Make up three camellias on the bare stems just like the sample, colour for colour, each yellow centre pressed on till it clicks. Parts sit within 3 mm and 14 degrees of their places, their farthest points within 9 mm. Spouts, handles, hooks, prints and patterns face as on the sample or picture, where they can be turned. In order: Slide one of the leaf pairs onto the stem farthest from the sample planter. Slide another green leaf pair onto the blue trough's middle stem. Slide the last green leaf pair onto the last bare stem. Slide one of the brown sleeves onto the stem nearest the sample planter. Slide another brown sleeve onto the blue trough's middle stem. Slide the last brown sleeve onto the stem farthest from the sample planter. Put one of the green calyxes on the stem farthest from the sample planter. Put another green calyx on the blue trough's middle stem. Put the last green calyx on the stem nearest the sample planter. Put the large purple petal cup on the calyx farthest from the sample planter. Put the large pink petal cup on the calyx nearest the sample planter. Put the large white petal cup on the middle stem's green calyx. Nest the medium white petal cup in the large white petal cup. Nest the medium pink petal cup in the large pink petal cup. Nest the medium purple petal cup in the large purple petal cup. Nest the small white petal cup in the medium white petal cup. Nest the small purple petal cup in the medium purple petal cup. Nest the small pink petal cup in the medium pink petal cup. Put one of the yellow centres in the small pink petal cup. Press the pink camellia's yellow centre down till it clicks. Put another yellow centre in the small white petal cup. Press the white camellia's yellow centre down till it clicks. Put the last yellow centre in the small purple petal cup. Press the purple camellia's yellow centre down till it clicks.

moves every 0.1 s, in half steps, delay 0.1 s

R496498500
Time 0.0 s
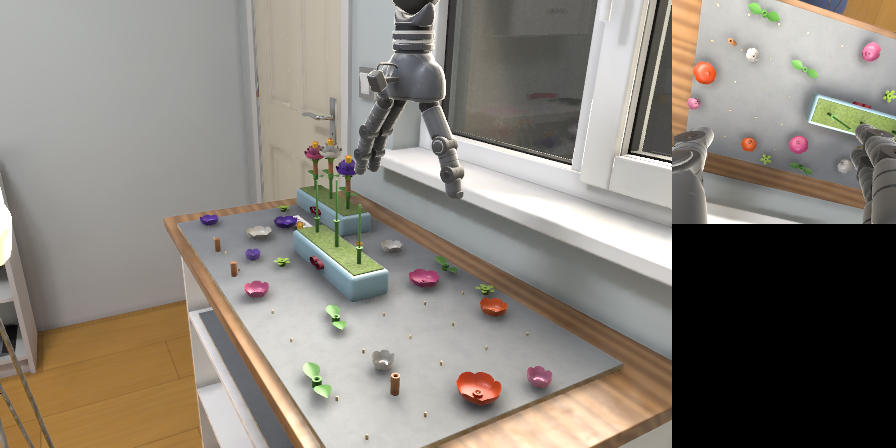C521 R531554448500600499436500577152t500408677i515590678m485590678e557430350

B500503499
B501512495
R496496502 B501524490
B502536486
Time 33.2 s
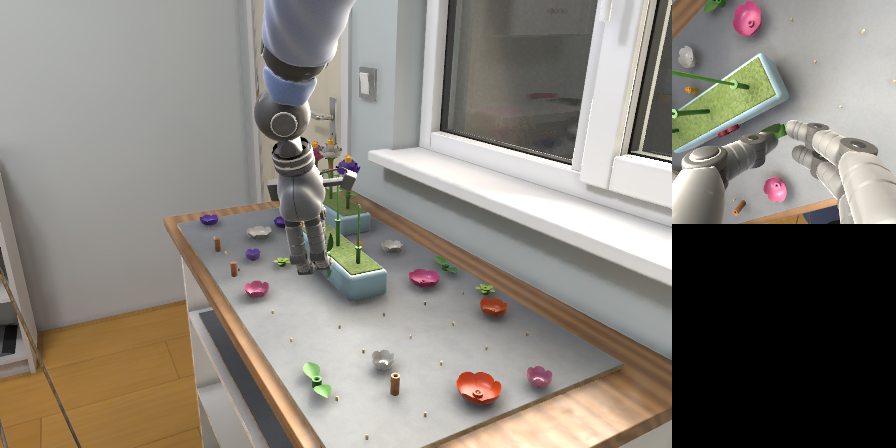C521 R495592452519593532497533406011t500482677i515510677m485520678e508464330

R490522484514480478500e456572408
R492522484514480478500e450572404
R492524484514480478500e448564404
R492522486516478480500e442552408
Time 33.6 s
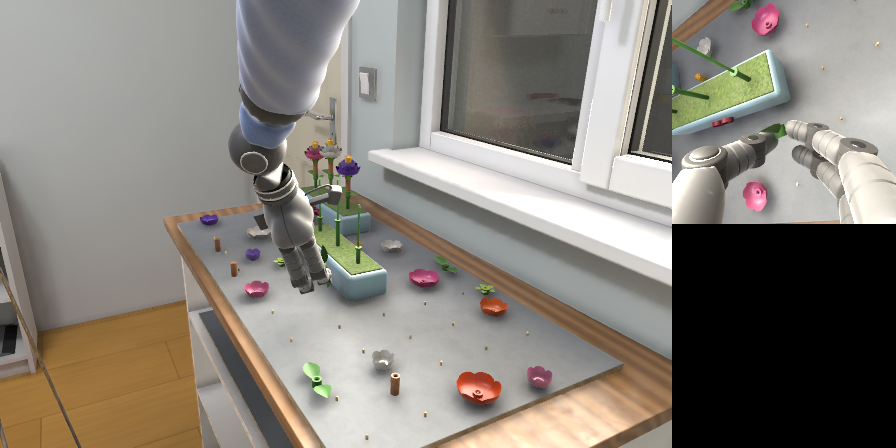C521 R494596450526587542514540409011t500482677i515510677m485520678e502475317

R492522486518478480500e438546410
R494522488520480482500
R496522488520480482500
R498522492516484486500
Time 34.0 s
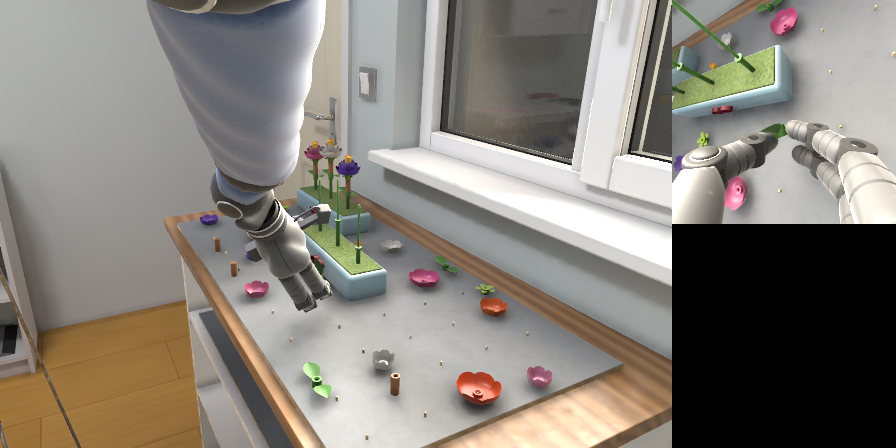C521 R493602447530576557536547419011t500482677i515510677m485520678e489487298

R498518496510490490500
R498512500
hold
R498498502502500500500
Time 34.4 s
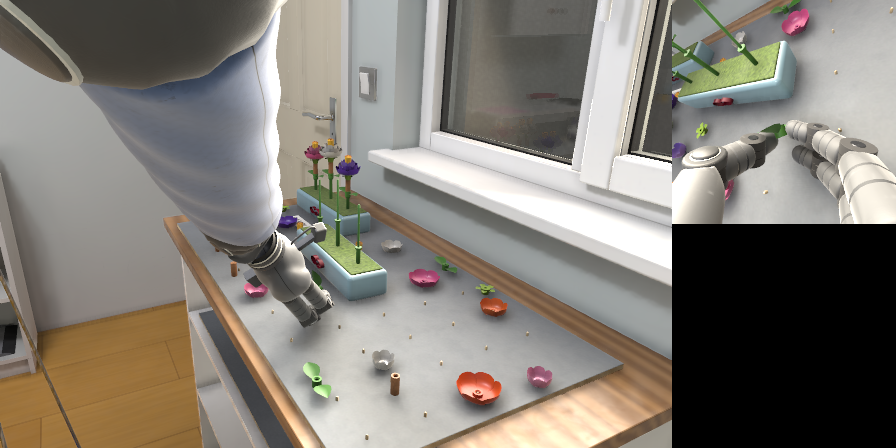C521 R493606446530571563544549424011t500482677i515510677m485520678e487489296

hold
Rt500500499i500496499m500502500
Ri500496498
Ri500495498
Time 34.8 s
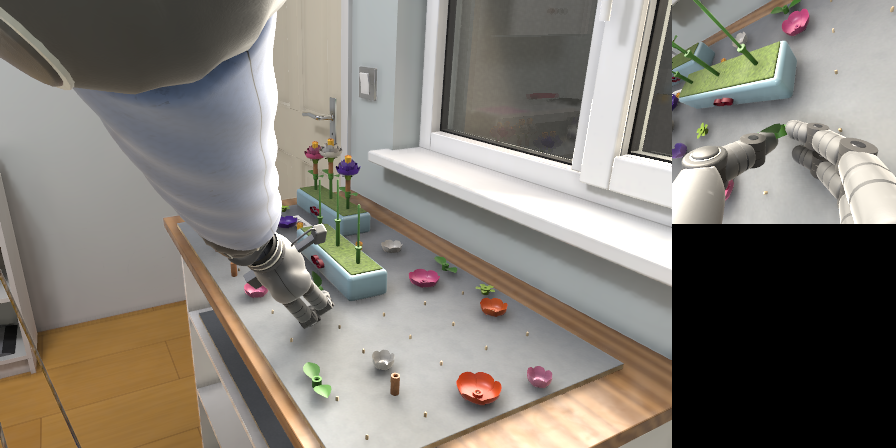C521 R493606446530571564544549425011t500482677i515510677m485521678e487490295

Rt500502499m500502500
Rt500503499
Rt500505499m500502500
Ri500496499m500502500
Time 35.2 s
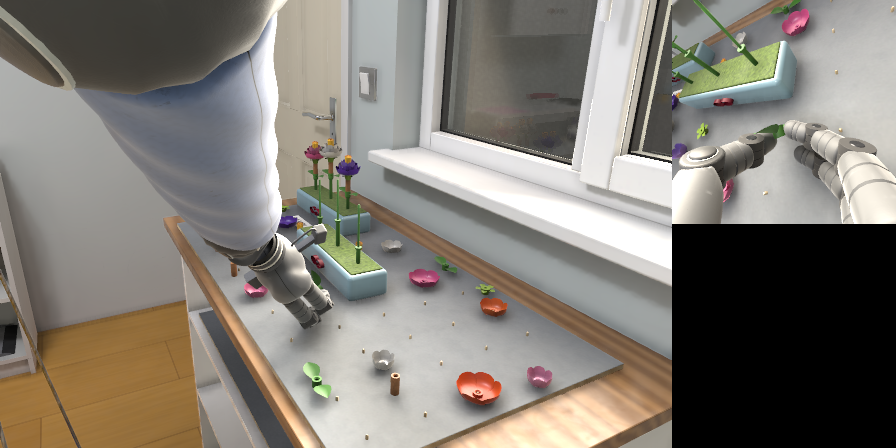C521 R493606446530571564544549425013t500481677i515509676m485523678e487490296

hold
hold
hold
hold
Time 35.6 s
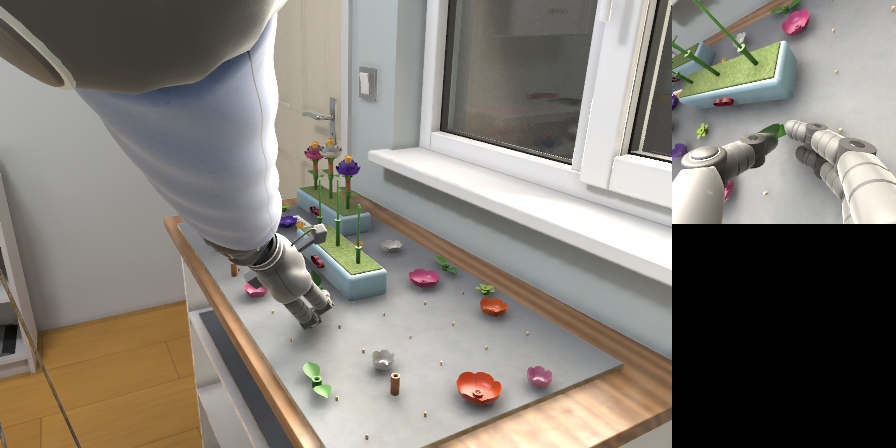C521 R493606446530571564544549425013t500482677i515509677m485525678e487490296

hold
R498496502
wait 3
Rt500500499i500498499m500501500
Rt500499500i500499500m500499500
Rt500499500i500502500m500502500
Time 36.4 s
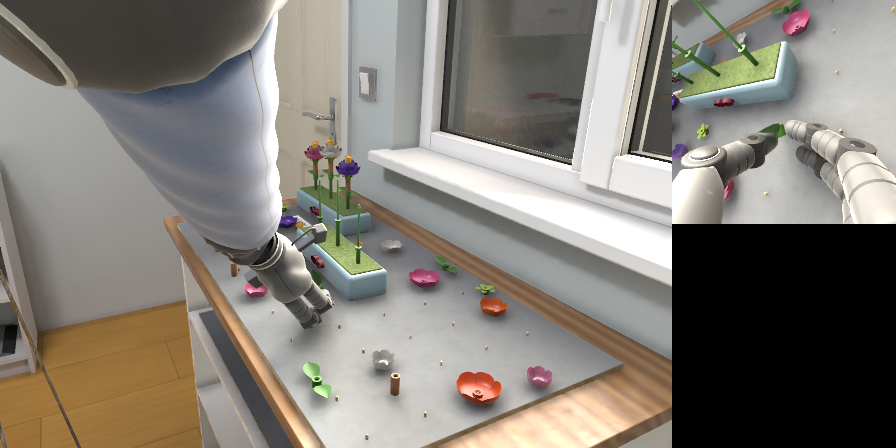C521 R493606446530571564544549425014t500481677i515509677m485525678e487490296

Rt500498500i500503500m500503500
Rt500497500i500504500m500505500
Rt500491500i500513501m500508500
Rt500486500i500520501m500513500
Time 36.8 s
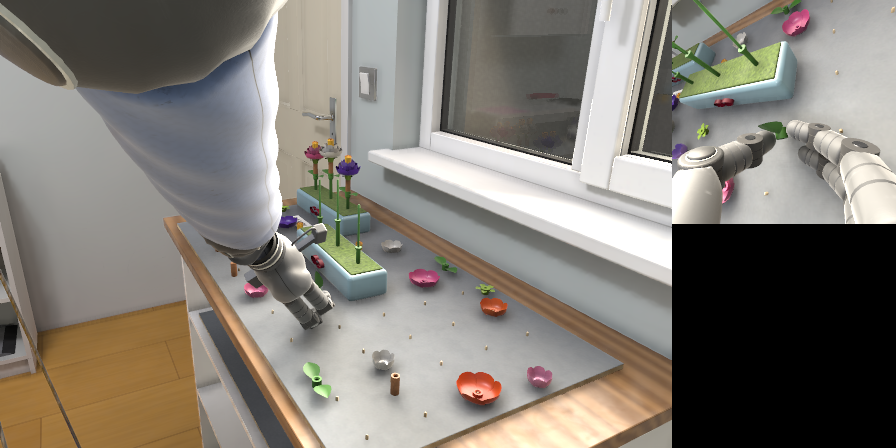C521 R493606446530571564544549425022t500477677i515514677m485529678e487490296

Ri500518501m500509500
Ri500512501m500503500
hold
hold
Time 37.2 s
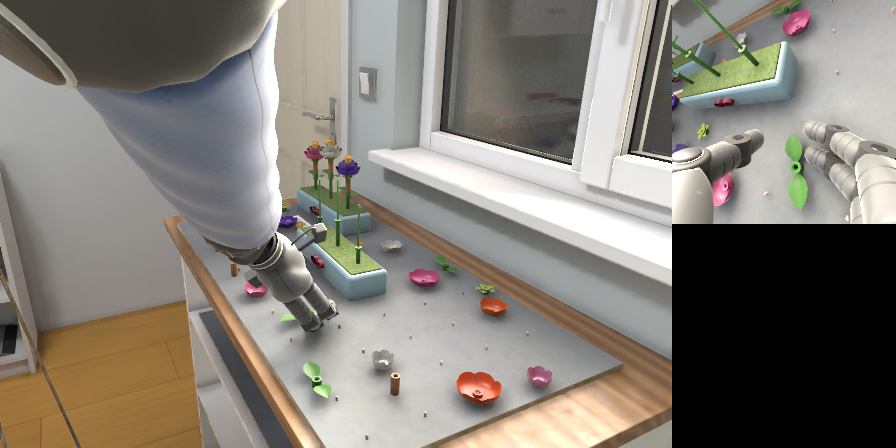C521 R493606446530571564544549425045t500466677i515532678m485535678e487490296

hold
R498488498i500501500
R494472494m500502501
R492460492m500499500
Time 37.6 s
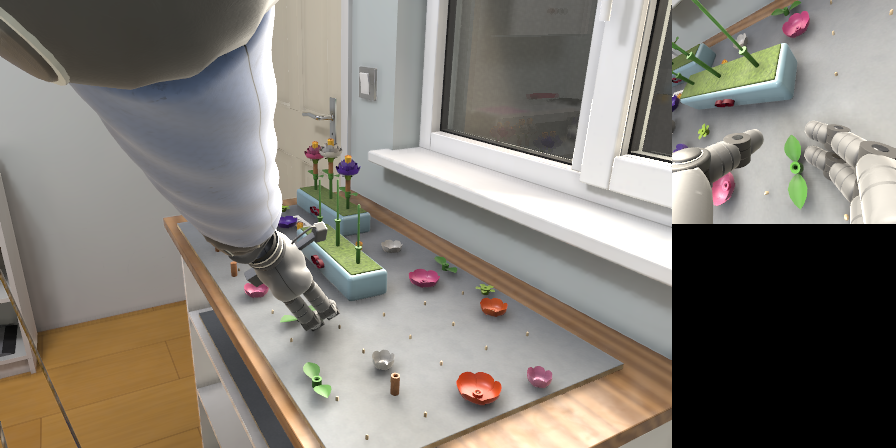C521 R493604446531571564544549425046t500465677i515533678m485535678e486489295

R490456490m500498500
R494466492
R496482498
hold
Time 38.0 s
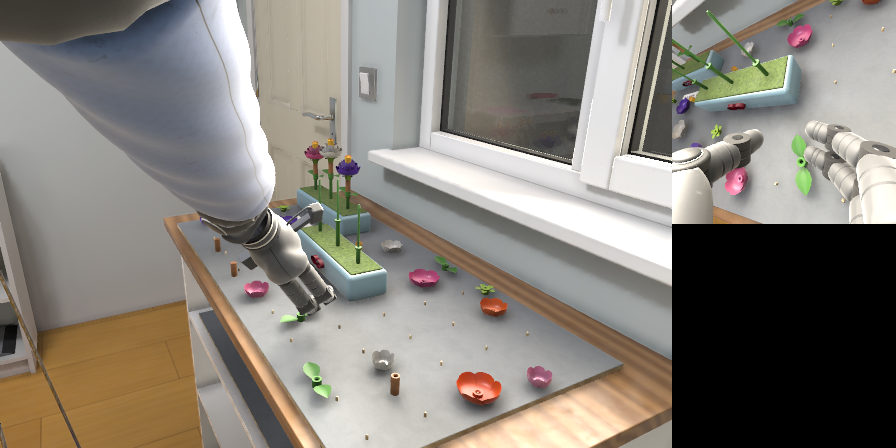C521 R492597444530570564544549425046t500465677i515533678m485534678e483486290

R498498500
hold
Rt500497501i500503501m500502501
Rt500483505i500517504m500516504
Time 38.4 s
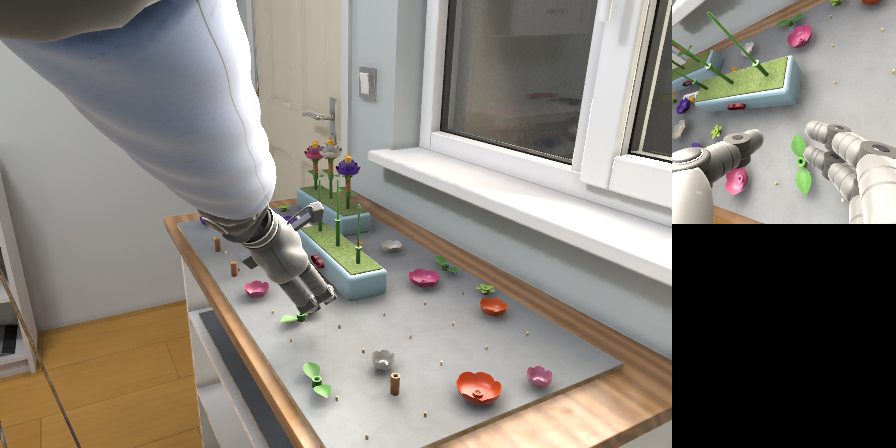C521 R492597444530571564544549425046t500465677i515533678m485534678e483486290

Rt500468505i500533504m500536504
R498498502t500454501i500547500m500544501
Rt500460496i500542496m500541496
Rm500526495
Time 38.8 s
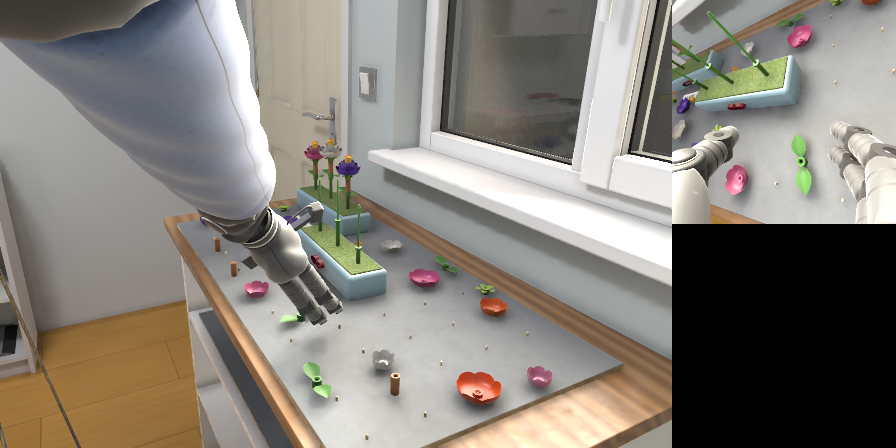C521 R492597444530571564544549425121t500428682i515571683m485571683e483486290

Rt500487496
hold
Ri500502499
R498492496496506502500t500508500i500492500m500492500
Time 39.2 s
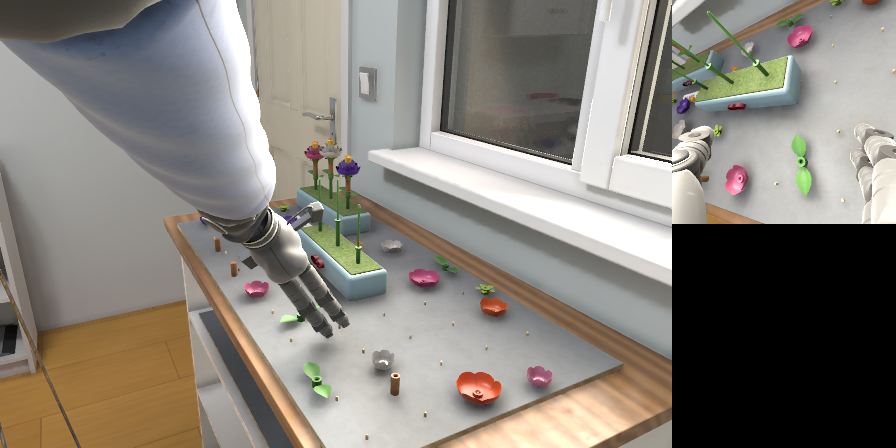C521 R492597444530571564544549425152t500409677i515589678m485590678e483486290

R498484486490518506500t500512500i500489500m500489500
R498480476486528508500i500489500m500489500e514476510
R498482470486532508500t500509499i500490499m500490499
R500488468486532510500t500507499i500490499m500490499
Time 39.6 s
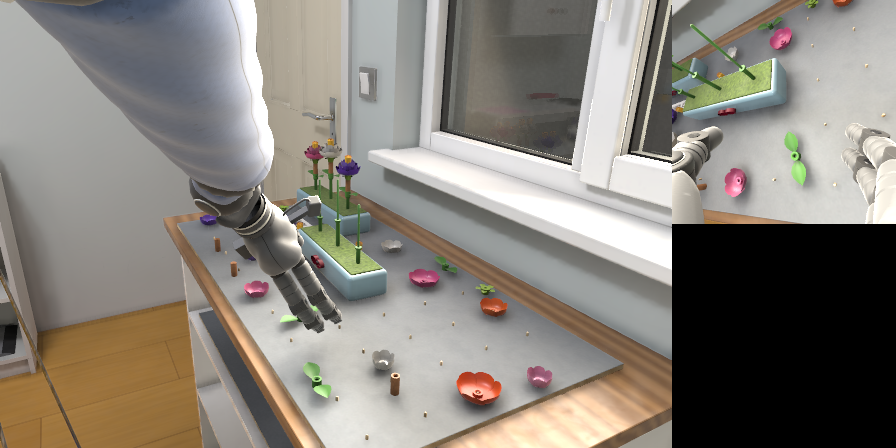C521 R492594439536576554530546416136t500420677i515578679m485578679e484483292

R500492466484532512500t500506500i500489500m500489500
R502494464484532512500t500506500i500488500m500488500
R502496466484532512500t500507500i500488500m500488500
R500498464486532514500t500508500i500488500m500488500e542462556
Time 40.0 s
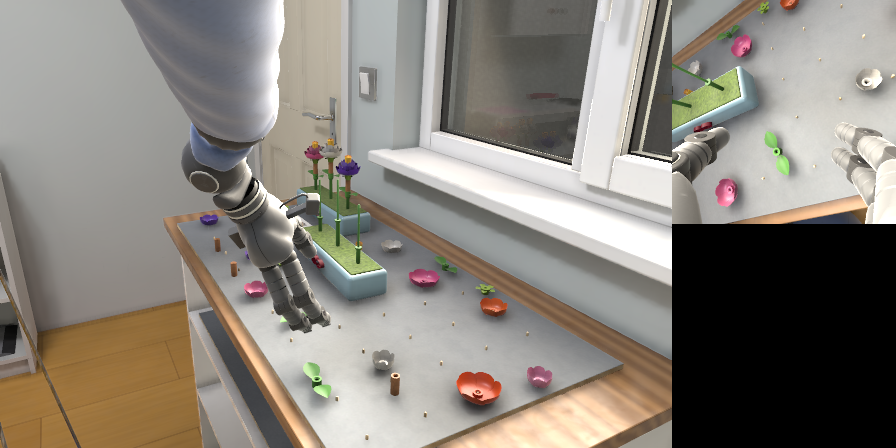C521 R493594431540583538506539408114t500428677i515565678m485565678e490478298

R502498464486532516500t500508500i500488500m500488500
R502500464486534516500t500508500i500488500m500488500
R502502464488534516500t500508500i500488497m500488497e522490538
R502502464488534516500t500509500i500488491m500488491e512502520
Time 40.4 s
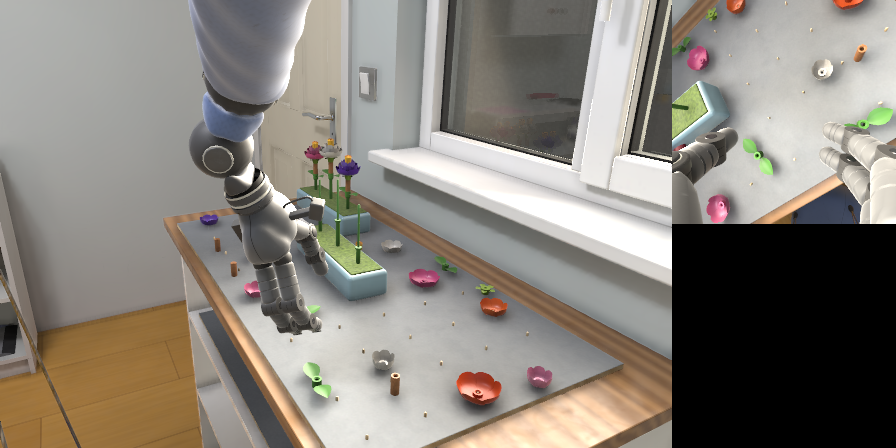C521 R494594423537590522480531407090t500438677i515551678m485551678e498471309

R502502462490532516500t500510500i500487485m500488486e508496514
R502504464492532516500t500510500i500488485m500488485
R502508464492532518500t500511495i500490490m500489490
R504502466494532518500t500512489i500496496m500491495
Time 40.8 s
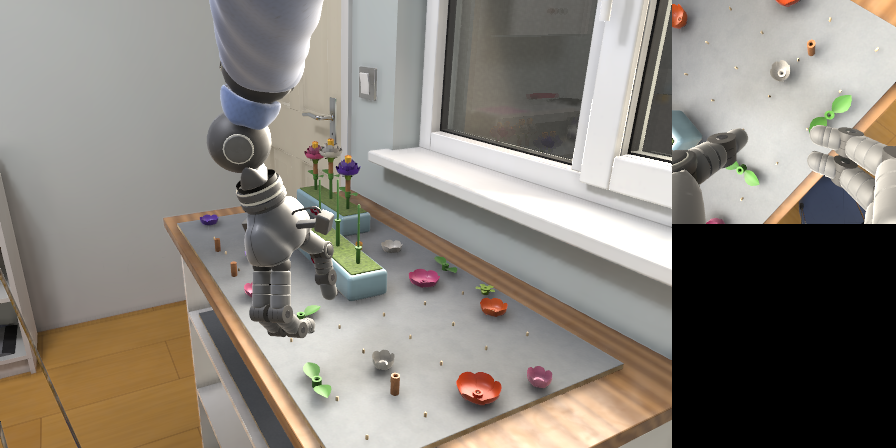C521 R495596413528596508452521415059t500451676i515533661m485533662e499470312

R504506466494532518500t500512485i500497499m500498499
R502510466496532518500t500512486i500496500m500497500
R502512466498532518500t500510492
R502516466500532518500t500508496
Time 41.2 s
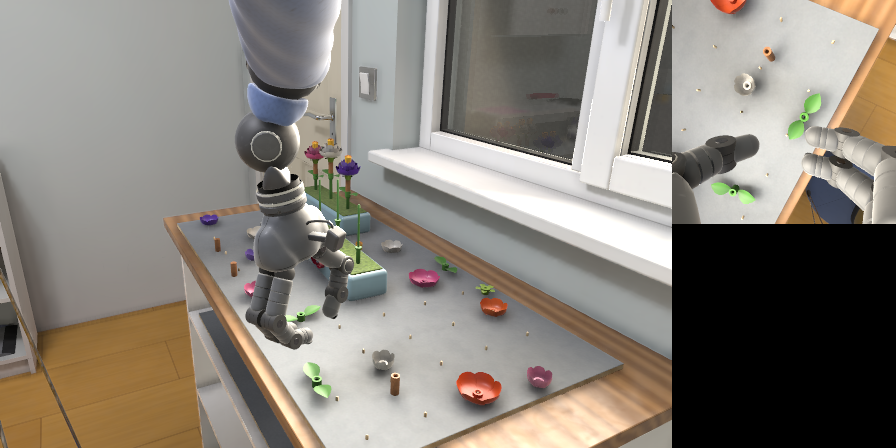C521 R496598407517598501433512426042t500465661i515529660m485529660e498469310

R504518468500530518500t500501503i500495498m500494498
R504522474502530518500t500494503i500500499m500500499e482504474
R504526480504530516500t500501499i500501500m500501500
R500520488502524512500i500502501
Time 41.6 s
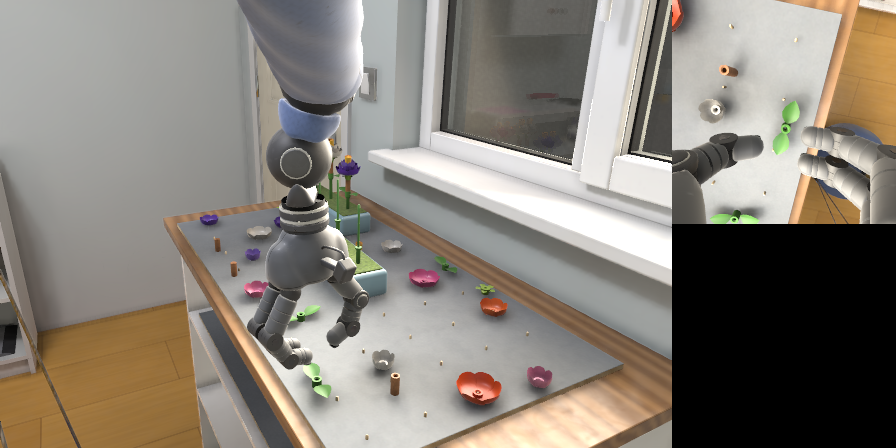C521 R497603400504600499417503444037t500466662i515526659m485526659e495471304

R498508496
hold
Rt500501500
hold
R496504502502506500500t500502500i500498500m500498500
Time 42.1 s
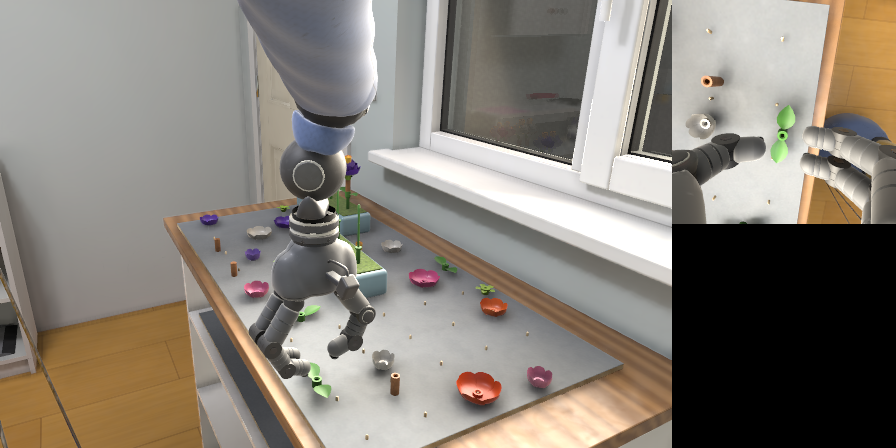C521 R497605399500600499413500451034t500471658i515527660m485528660e494472303

R494514502502518500500t500507497i500494498m500494498
R492526502500520500500t500503499i500497499m500497499
R492538502500516500500t500508496i500493497m500493497
R496540504t500498502i500502501m500502501
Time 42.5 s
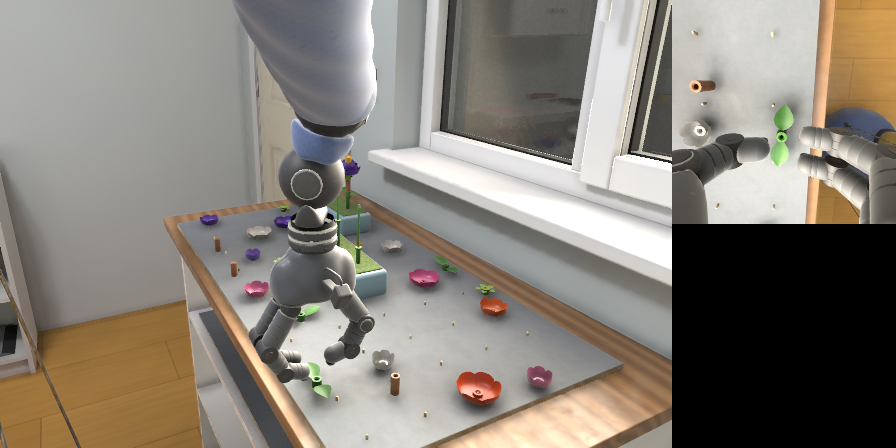C521 R496609399500600500409500459026t500475657i515524659m485524659e494474303

R498534502500504498500
R498520500
R496508500
hold
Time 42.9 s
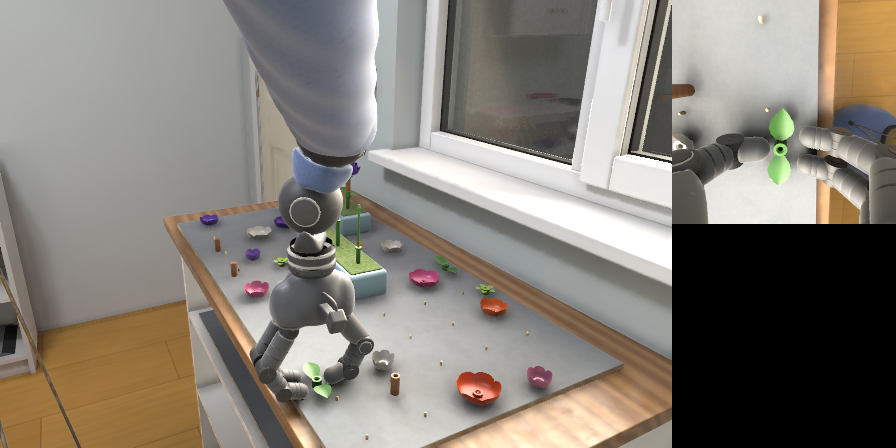C521 R496616399500600500407500463027t500474658i515524659m485524659e495477305

Rt500498501
Ri500502502m500502502
R498500500i500503502
R498498500
Rt500498501i500503502m500503502
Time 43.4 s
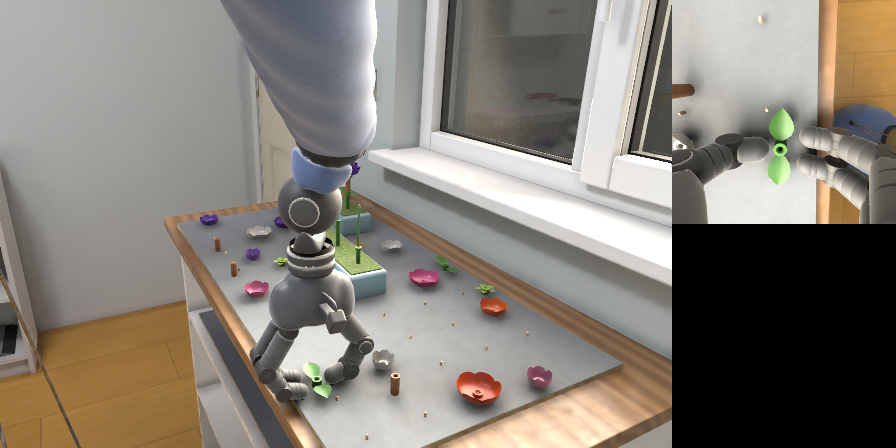C521 R496616399500600500407500463028t500474658i515524659m485525659e495477305

R496498500t500498501i500503502
R496498500500500500500
Ri500503502m500503502
hold
Rt500506500i500496501m500496501
Ri500495500m500495500
Rm500495500
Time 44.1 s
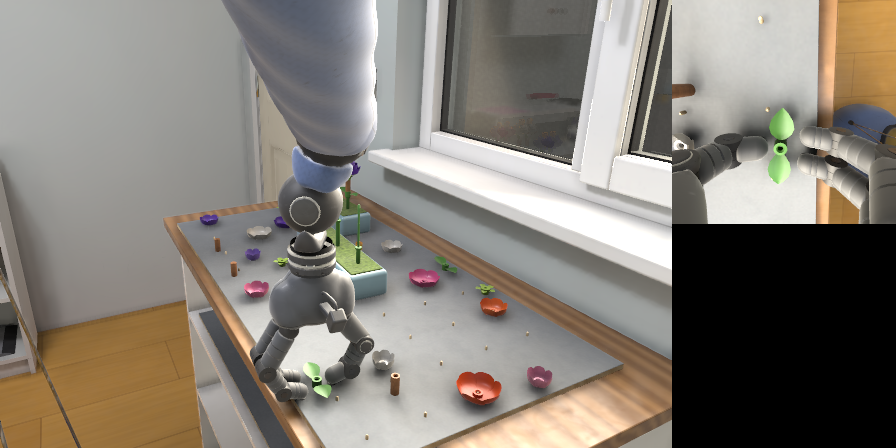C521 R496616399500600500407500463025t500476659i515523660m485523660e495477305

Rt500504500i500495500m500494500
Ri500495500m500495500
Ri500495500m500495500
Rt500503500i500495500m500495500
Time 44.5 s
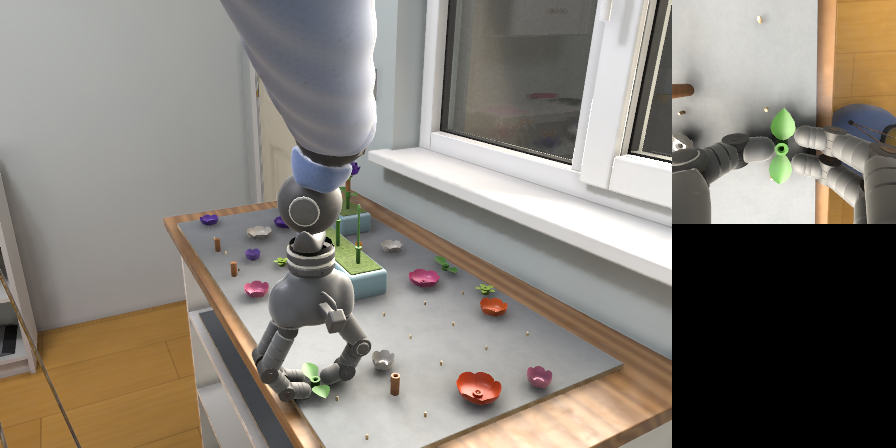C521 R496616399500600500407500463017t500479659i515519660m485518660e495477305

Rt500504500i500495500m500495500
Rt500500499i500499500m500499500
Rt500501498i500499499m500499499
Rt500502497i500498498m500498498
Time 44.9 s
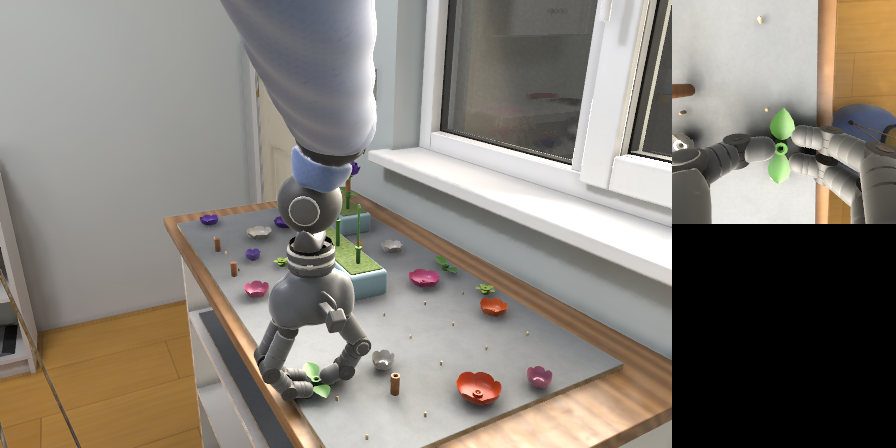C521 R496616399500600500407500463014t500479659i515516660m485516661e495477305

Rt500504498m500497499
R498490500
R498476500e494490492
R500458512e500480498
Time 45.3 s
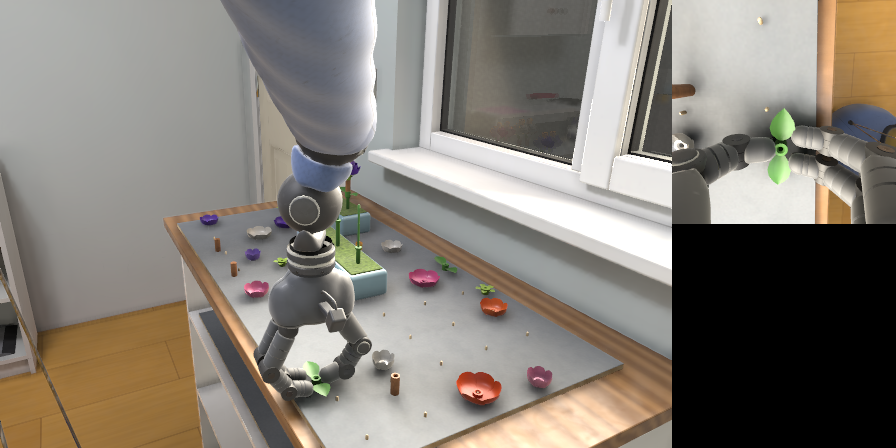C521 R496614399500600500407500463013t500480658i515516659m485516660e495476305

R504440530e510472512
R510430550500498500500
R514430568
R514432578
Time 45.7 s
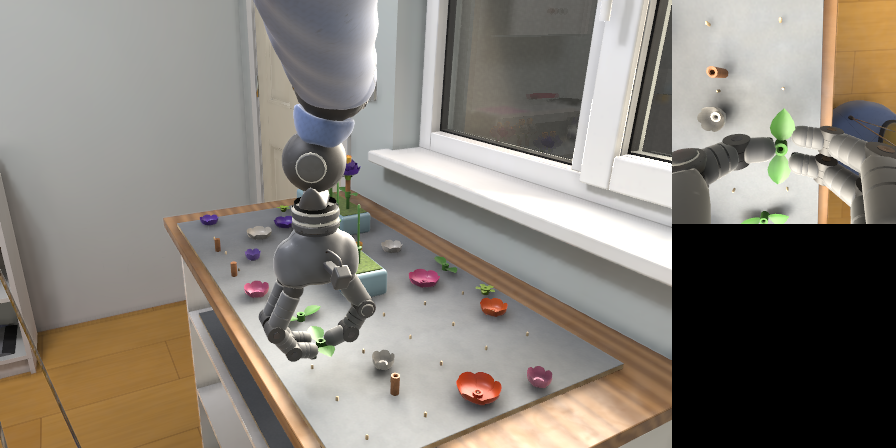C521 R498602407500600501407501463013t500480658i515516659m485516660e497471308

R514436580498498500500
R514440580e534470566
R516442582500498500500e532464572
R516442584
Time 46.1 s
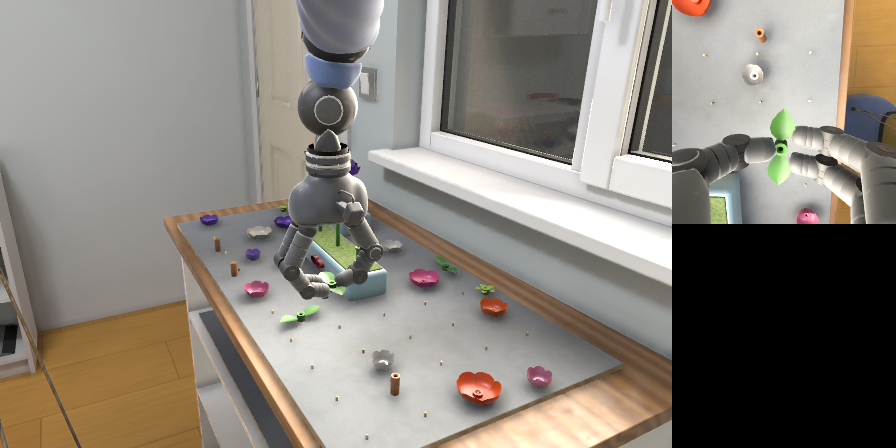C521 R502589424500600500408500462013t500480658i515516659m485516660e505465322

R518442586500498500500
R516448586
R518448588500498500500e522468576
R518452590500498500500e518444586
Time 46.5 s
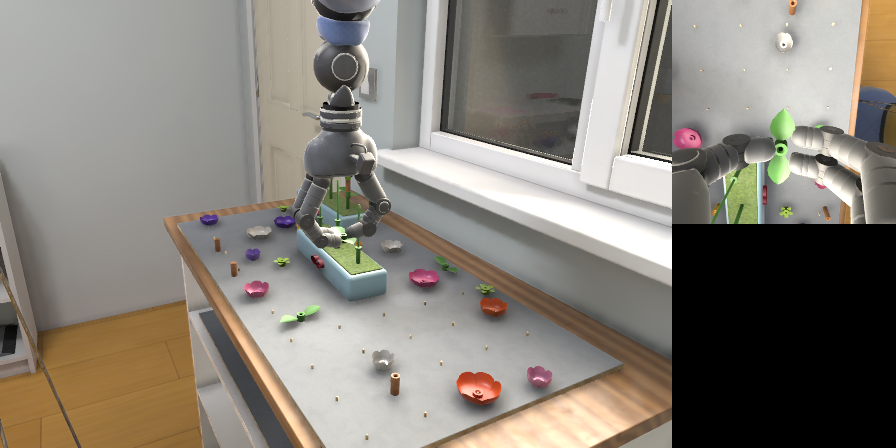C521 R506577445500600500408500460013t500480658i515516659m485516660e512455344

R516456590e514444586
R518460590500498498500e512464582
R518470590e512484580
R514490576502498500500e510500566
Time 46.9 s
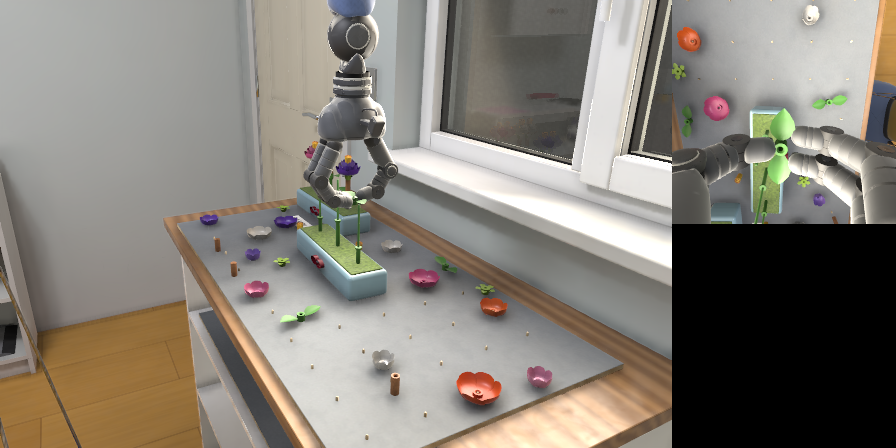C521 R511569464500600500409500459013t500480658i515516659m485516660e515446364

R508512550e506508544
R504522522e504516522
Re502514506
hold
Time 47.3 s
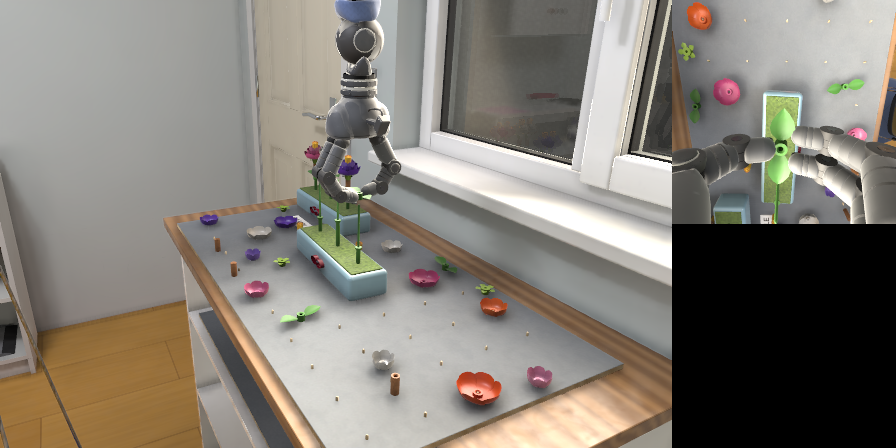C521 R512572471500600500409500459013t500480658i515516659m485516660e516447370

R496496500t500502500m500497498
hold
R498500504500498502500
R498504504502496504500
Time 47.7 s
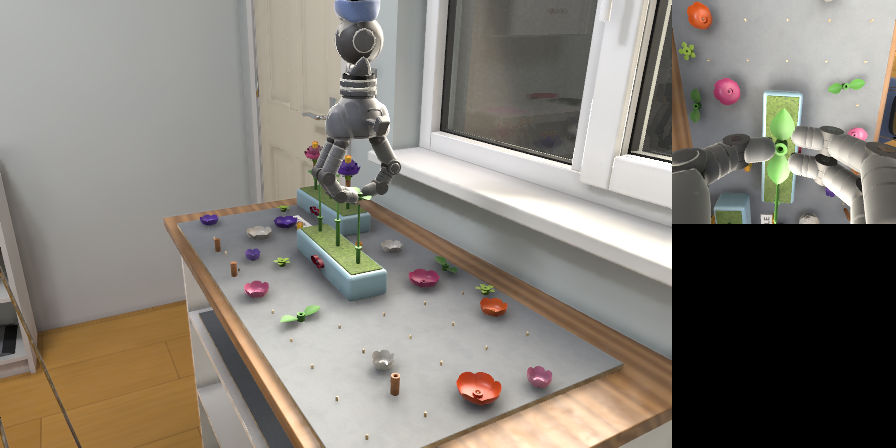C521 R512572471499600501409500458014t500480659i515516659m485515659e516448370

R498504504502496504500
R498500500
hold
hold
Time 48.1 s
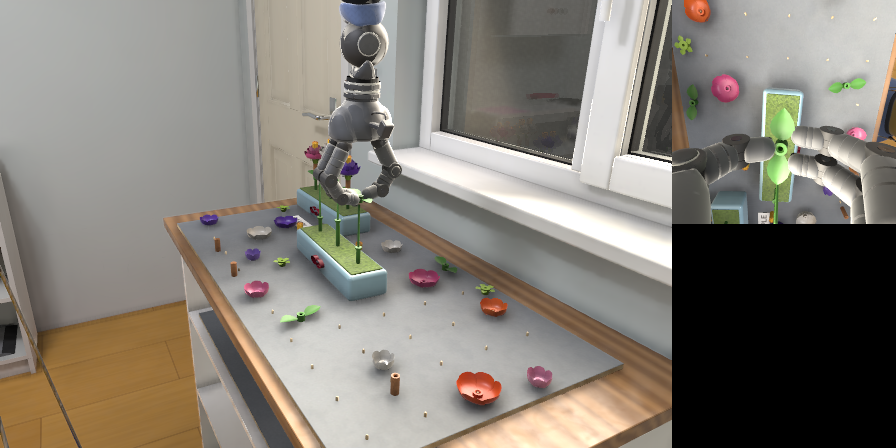C521 R513573472497600501410498457014t500480659i515516659m485515659e516449370

hold
R496500502504498486500
R494504500506496476500
R494506498504498482500
R496512500
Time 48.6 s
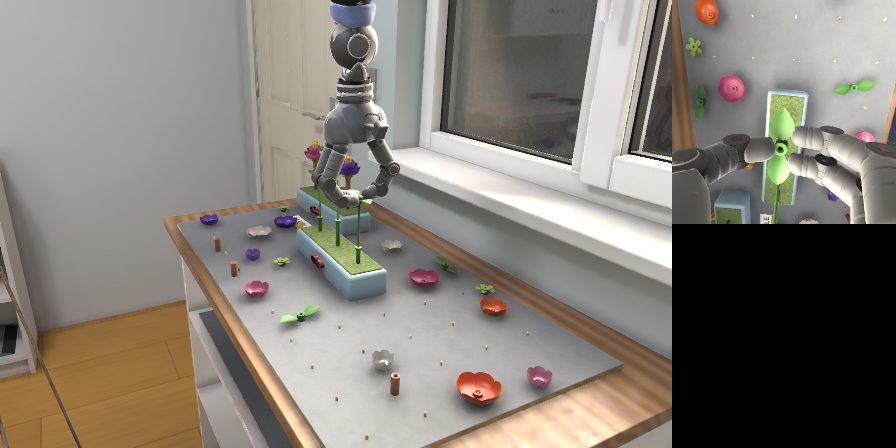C521 R512574472506600504411507455014t500480659i515516659m485515659e516448368

R498530502500500498500
R498548502
R496564500
R498570500e506542512
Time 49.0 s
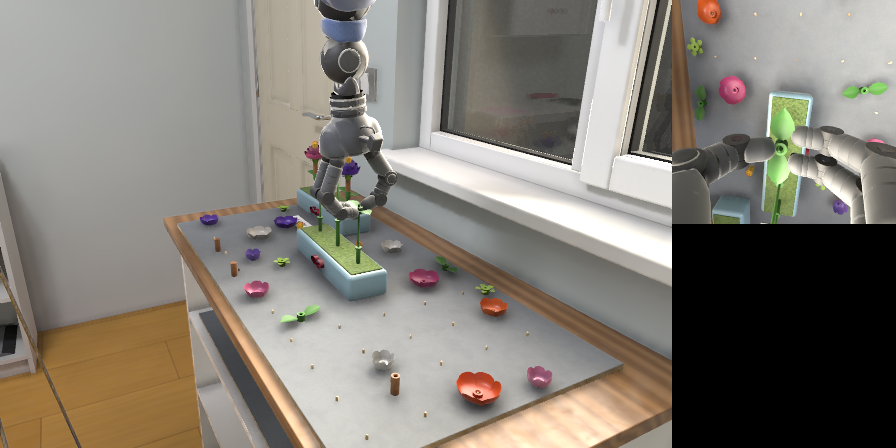C521 R512580472509599504411510455014t500480659i515516659m485515659e517453370

R496564500
R498544502
R496522500
hold
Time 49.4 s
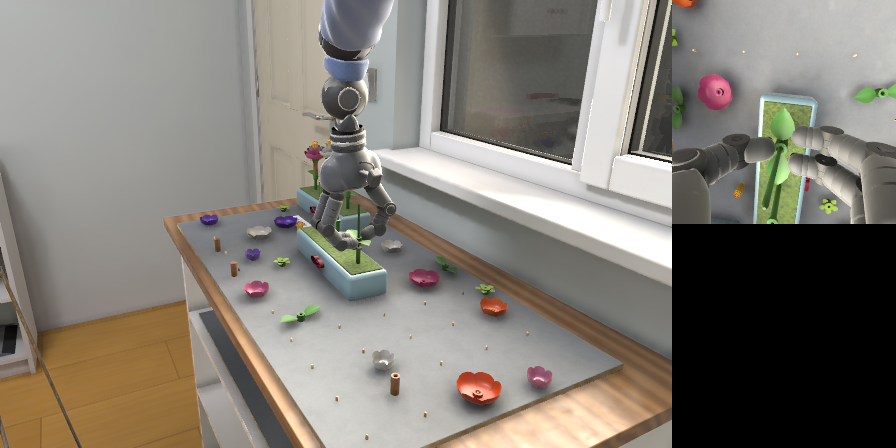C521 R512594472509600504411510455014t500480659i515516659m485515659e518460372

hold
Ri500498500m500499500
Rt500501500i500499500
Rt500499500i500501500m500501500
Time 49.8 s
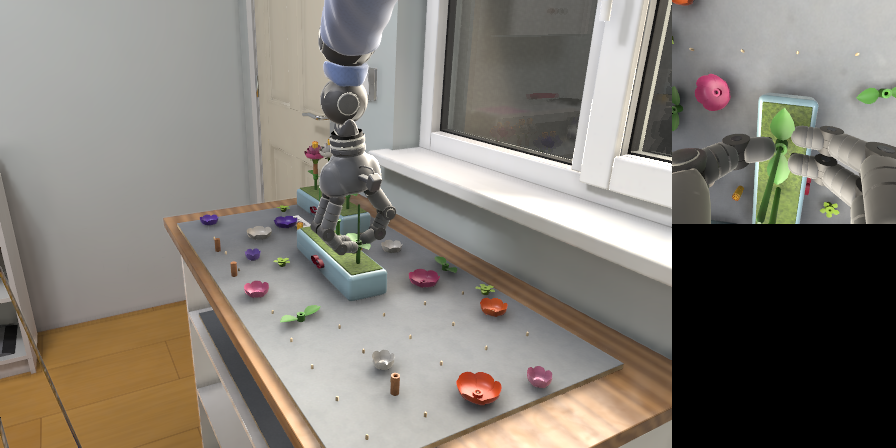C521 R512595472509599504411510455014t500480659i515516660m485515659e518461372

Rt500498500i500502500m500502500
Rt500496500i500504500m500504500
Rt500495500i500505500m500505500
Rt500490500i500511500m500512500
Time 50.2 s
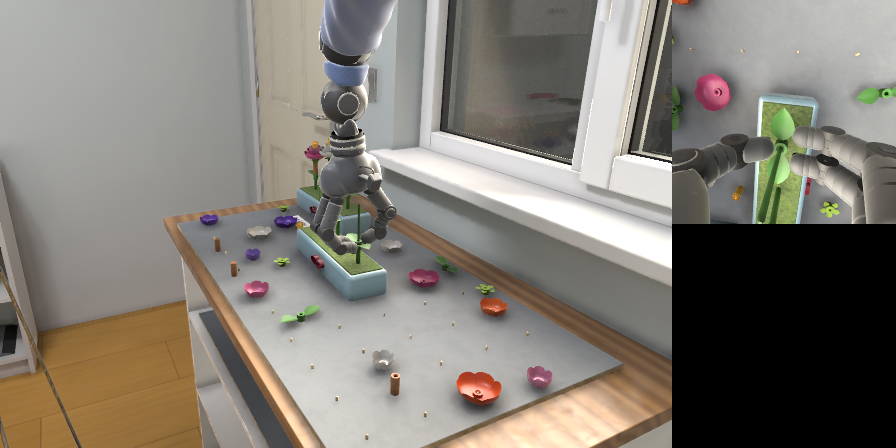C521 R512595472509599504411510455018t500477659i515518660m485517660e518461372

Rt500493499
hold
hold
Rm500502500
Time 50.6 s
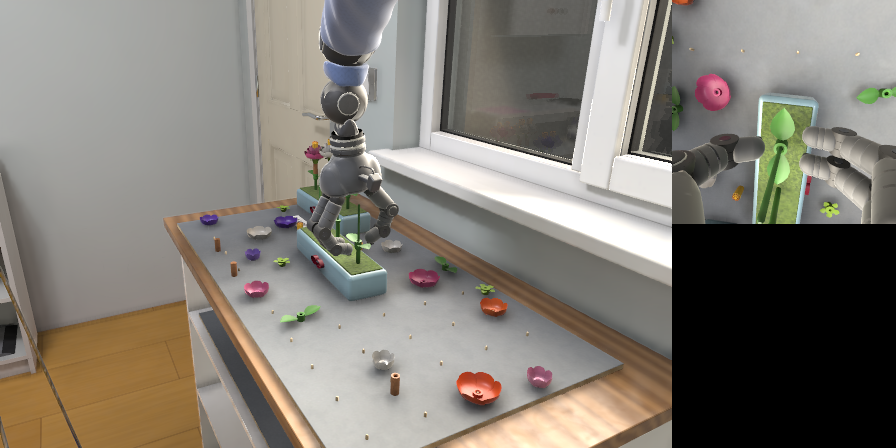C521 R512595472509599504411510455036t500469659i515528660m485528660e518461372

Ri500501500
R498494500
R498472500
R496444500
R496416502
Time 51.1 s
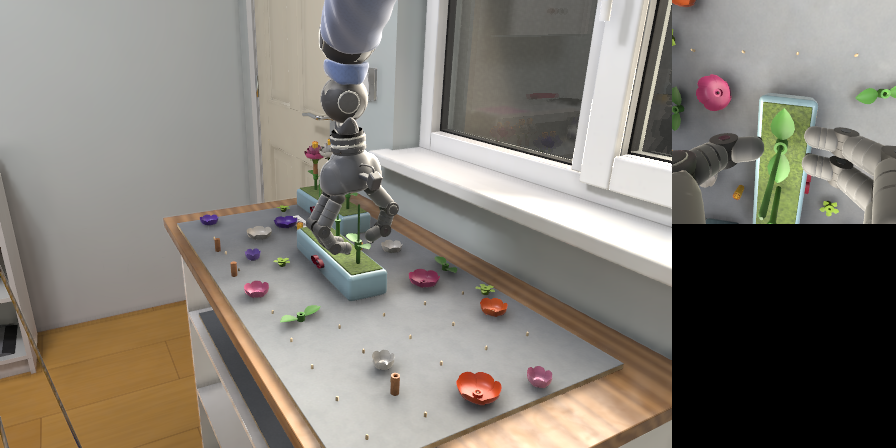C521 R513591471509599505411510455038t500469658i515529660m485530660e517458371

R496400500e490442488
R494400498498504500500
R488418492498508502500
R478462480498520502500
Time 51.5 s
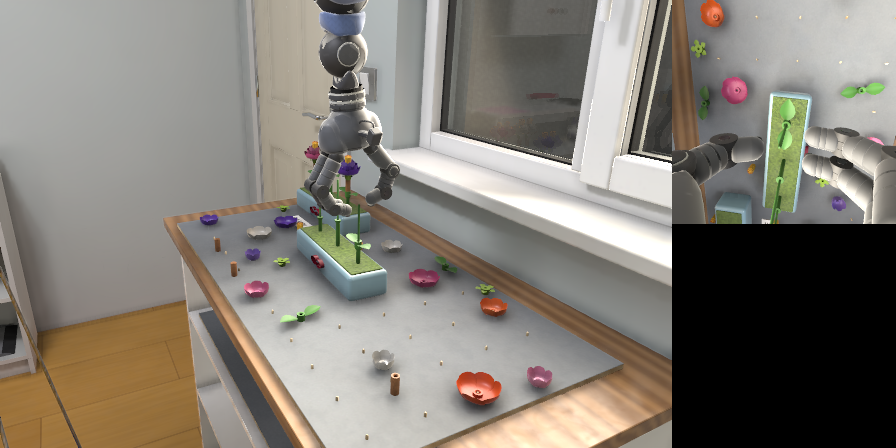C521 R512574471510599504411511456038t500469658i515530660m485530660e516448368

R468508468498530504500
R464534462498534504500
R464538462498536504500e502524484
R464538466500536504500
